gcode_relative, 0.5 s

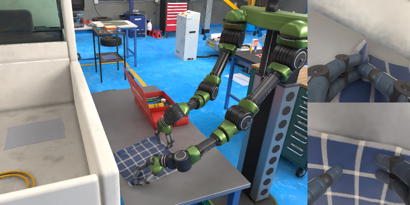R 630 25 859, 0 0 -100, -39 92 0, 44, tips 0 -31 145, 12 30 147, -12 30 147. L 852 231 844, 80 -1 -60, 22 -93 30, 0, tips 0 7 145, 12 -4 147, -12 -3 146. Base. Camera 1128 1123 1703, -33 -84 -44, -93 36 2

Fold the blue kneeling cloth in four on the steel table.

T1 G91 G1 X0.6 Y0.4 Z-16.0 A0.0 B0.0 C0.0 S43.8
T2 G91 G1 X-0.4 Y0.1 Z0.3
